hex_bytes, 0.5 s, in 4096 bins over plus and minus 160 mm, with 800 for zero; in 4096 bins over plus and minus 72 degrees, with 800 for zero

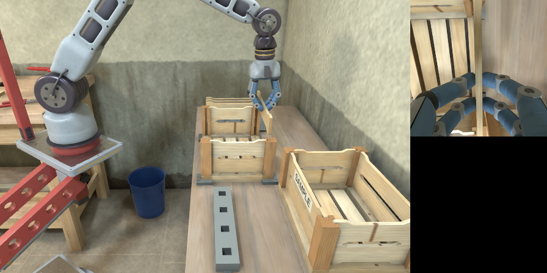R 185 331 866, 6 100 0, 100 -6 -1, 3, tips 18 -9 146, 18 10 146, -18 10 146, -18 -9 146. Base. Camera 522, -1 46 89, 100 1 0

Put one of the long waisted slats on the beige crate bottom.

8147F687883680C7E5FFF800800800800800800800800800800800800800800800
